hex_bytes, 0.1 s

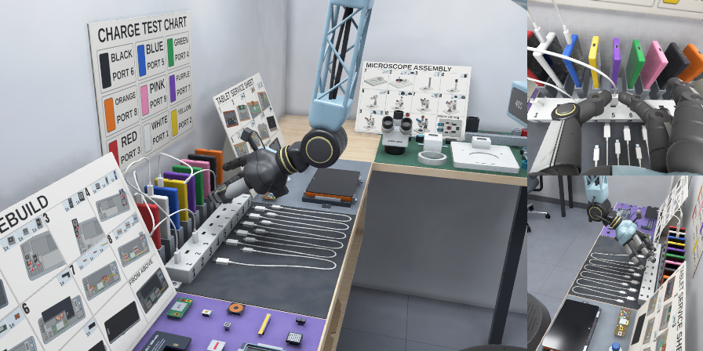R -96 451 1065, -80 52 31, 33 -5 94, 9, tips 0 -18 175, 30 95 176, 0 15 177, -30 95 176. Base. Camera 574, 0 36 93, 100 -1 0

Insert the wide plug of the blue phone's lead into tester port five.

8017F980A7F6826808FFF800800800800800800800800800800800800800800800
